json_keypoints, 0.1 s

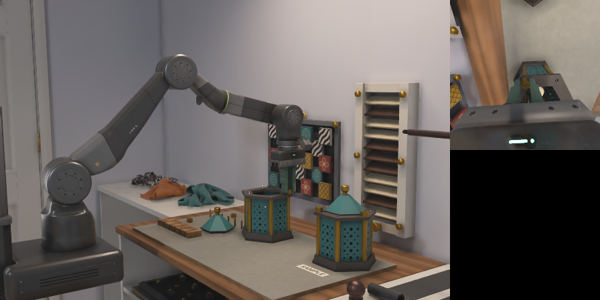R 707 -149 991, 0 0 -100, -100 -10 0, 19. Base. Camera -364 -1486 1325, 53 84 -12, 85 -53 -1
{"arm": {"points": [707.3, -148.8, 1110.6, 726.1, -147.2, 990.5, 687.7, -150.9, 990.7]}, "base": [0.0, 0.0, 0.000]}

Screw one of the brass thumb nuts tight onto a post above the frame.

{"arm": {"points": [707.1, -148.7, 1110.2, 716.2, -152.8, 990.2, 697.7, -145.3, 990.2]}, "base": [-0.1, 0.0, 0.000]}
